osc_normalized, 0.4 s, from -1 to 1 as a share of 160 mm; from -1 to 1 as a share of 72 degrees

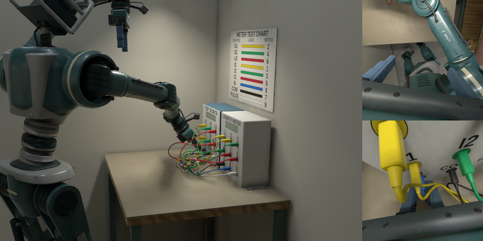R 684 -166 50, 52 -36 -77, -58 -81 -1, 24. L 256 -132 507, -8 -12 -99, -76 -63 14, 110. Base. Camera -770 -1243 520, 76 62 -19, 63 -77 1

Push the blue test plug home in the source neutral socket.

[-0.116, 0.092, 0.127, 0.000, 0.000, 0.000, 0.57, 0.000, 0.000, 0.000, 0.000, 0.000, 0.000, -1.00, 0.000, 0.000, 0.000]
